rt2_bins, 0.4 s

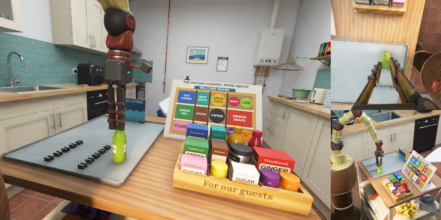R 458 -121 136, 0 1 -100, -99 -12 0, 25. Base. Camera 39 -360 288, 95 22 -22, 24 -97 7

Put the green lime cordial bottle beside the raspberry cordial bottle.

0 128 128 134 128 128 128 217 128 128 128
